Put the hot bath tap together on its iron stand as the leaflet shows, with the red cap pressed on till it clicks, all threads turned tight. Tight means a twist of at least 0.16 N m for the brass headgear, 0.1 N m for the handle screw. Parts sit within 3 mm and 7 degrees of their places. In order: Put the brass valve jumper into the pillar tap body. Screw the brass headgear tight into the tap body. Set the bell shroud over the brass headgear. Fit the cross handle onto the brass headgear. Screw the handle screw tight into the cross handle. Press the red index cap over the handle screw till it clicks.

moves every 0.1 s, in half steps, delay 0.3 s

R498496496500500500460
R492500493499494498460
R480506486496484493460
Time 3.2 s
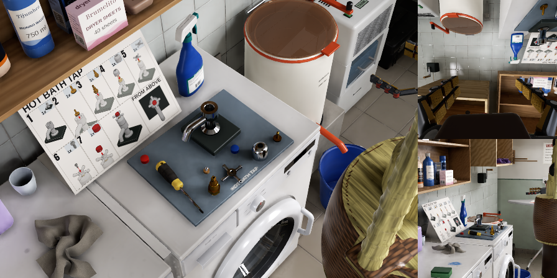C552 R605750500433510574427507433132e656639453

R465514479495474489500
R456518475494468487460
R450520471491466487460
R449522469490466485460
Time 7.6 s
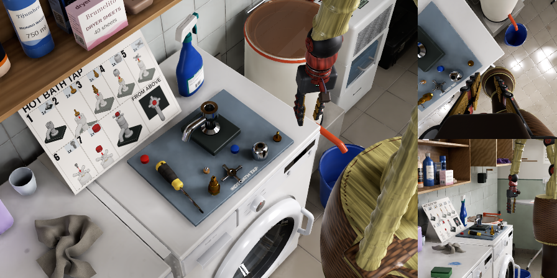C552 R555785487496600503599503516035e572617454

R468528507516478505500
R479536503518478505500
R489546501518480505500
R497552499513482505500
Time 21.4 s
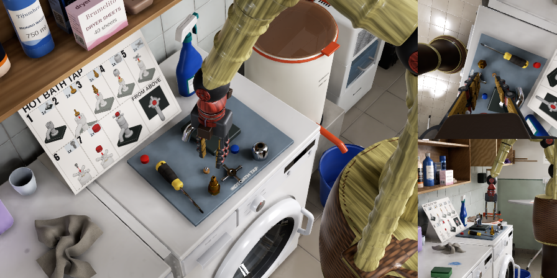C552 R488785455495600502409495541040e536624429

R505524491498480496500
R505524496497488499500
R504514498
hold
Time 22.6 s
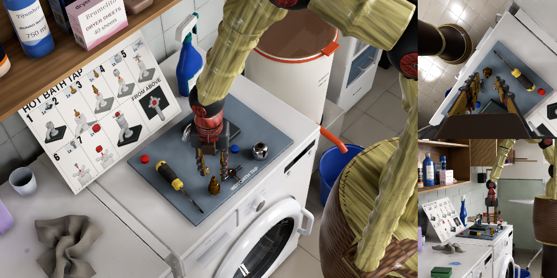C552 R488793448500600499400500508040e531630429

R504546498
R504532498
R502514499
R504502498
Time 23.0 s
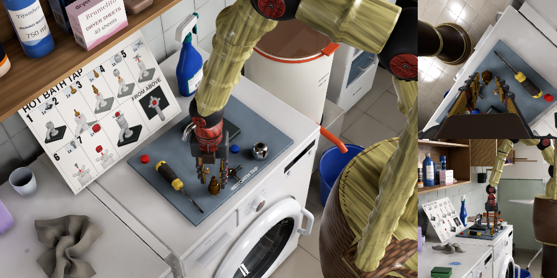C552 R488803447500600499400500508040e525638431

hold
hold
hold
hold
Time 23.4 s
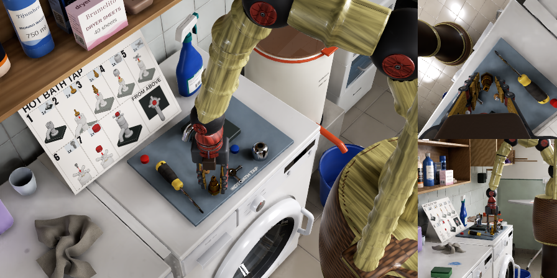C552 R488808447500600499400500508040e523642432

R503498501500498500460
hold
hold
hold
R504496498
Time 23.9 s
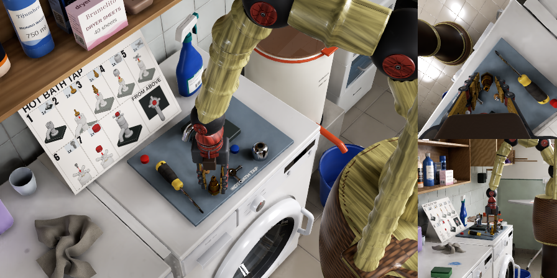C552 R488808447500600499400500508040e523642432

hold
hold
hold
hold
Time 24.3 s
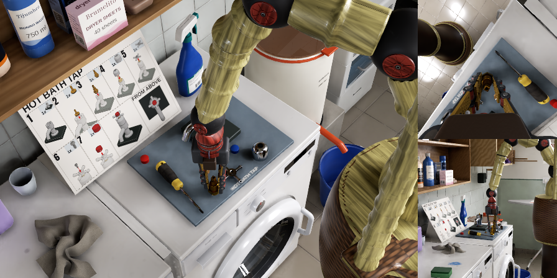C552 R488808447500600499400500508023e523642432

hold
R503480501
R501454502
R500426513
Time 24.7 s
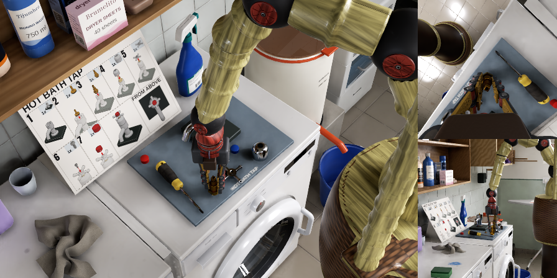C552 R488808447500600499400500508023e523642432

R500412531500502500500
R501416555500506500500
R498430577500508500500
R497442589499510498500
